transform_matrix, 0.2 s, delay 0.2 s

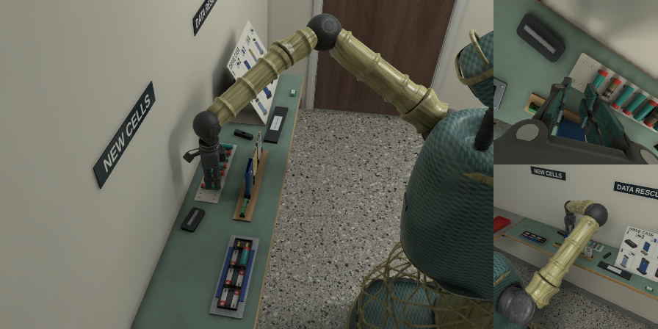R 819 -16 936, -1 1 -100, 20 -98 -1, 26. Base. Camera 512 1038 1981, 13 -73 -67, -99 -16 -2
matrix: 0.980 0.199 -0.007 0.819 0.199 -0.980 0.006 -0.016 -0.006 -0.007 -1.000 0.936; gripper: 0.026
base: 0.000 0.000 0.000

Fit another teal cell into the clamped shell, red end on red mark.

matrix: 1.000 -0.026 -0.006 0.842 -0.026 -1.000 0.001 -0.057 -0.006 -0.001 -1.000 0.919
